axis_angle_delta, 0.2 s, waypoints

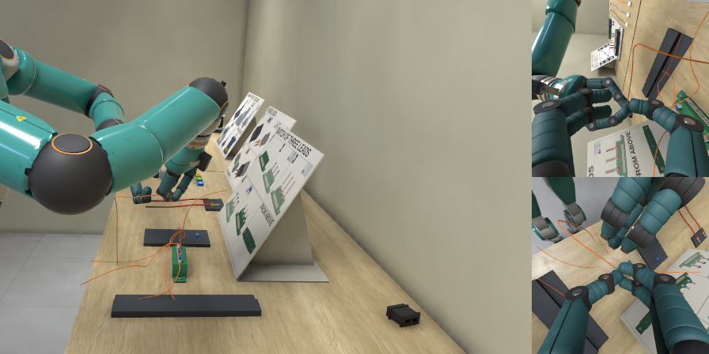R 449 -36 167, -20 53 -83, 53 77 36, 0, tips 0 -5 145, 12 6 146, -12 4 145. L 412 -25 180, 38 -89 -25, -7 24 -97, 20, tips 0 19 129, 12 -18 131, -12 -18 130. Base. Camera 421 -1020 435, 21 95 -22, 98 -19 9

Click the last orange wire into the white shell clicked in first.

right position: 0.0 0.0 0.1; thumb: 0.0 0.6 -0.3; index: 0.0 -0.6 -0.3; middle: 0.0 -0.2 -0.1
left position: 0.0 -0.2 0.1; rotation: -0.52 0.80 0.31 1.1; gripper: 2.0; thumb: 0.0 0.0 0.0; index: 0.0 0.0 0.0; middle: 0.0 0.0 0.0
base: 0.0 0.0 0.0
